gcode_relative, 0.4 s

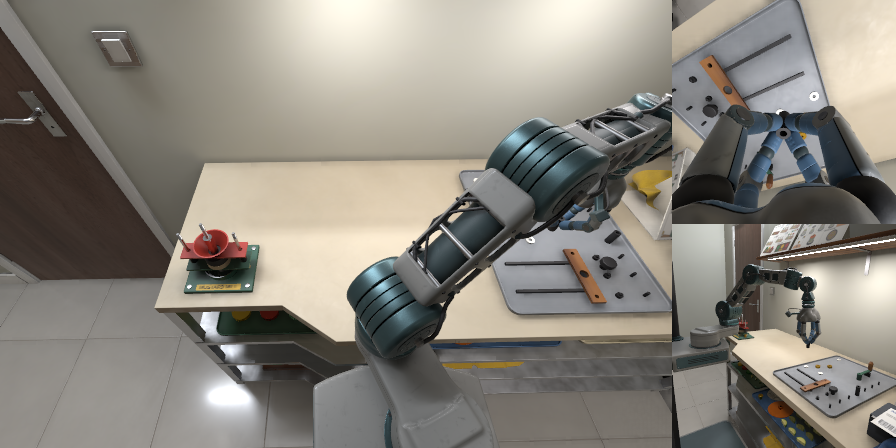R 447 -365 181, 8 -4 -100, 94 33 6, 11, tips 0 -16 156, 15 0 157, 0 14 156, -15 0 157. Base. Head -3 52. Camera 16 160 735, 62 -3 -78, -5 -100 0

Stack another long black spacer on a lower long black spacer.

G91 G1 X1.8 Y112.5 Z21.9 A-0.3 B0.4 C3.2 S0.0
